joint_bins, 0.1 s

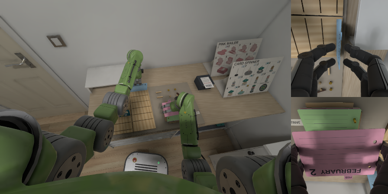R joints -6 -23 40 89 146 108 46, 473 -156 112, 28 4 -96, -27 96 -4, 126, tips 18 -81 142, 18 81 141, -18 81 141, -18 -81 141. L joints -8 34 17 47 36 -115 -120, 655 127 154, 8 2 -100, 96 25 9, 16, tips 18 16 146, 18 -16 146, -18 -16 146, -18 16 146. Torso joints 805. Base. Camera 101 7 857, 51 5 -86, 10 -99 0

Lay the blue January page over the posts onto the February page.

131 135 129 115 121 140 119 255 128 128 128 128 128 128 128 128 128 128 128 128 128 128 128 128 128 128 128 32 128 128 128 128 128 128 128 128 128 128 128 128 128 128 128 128
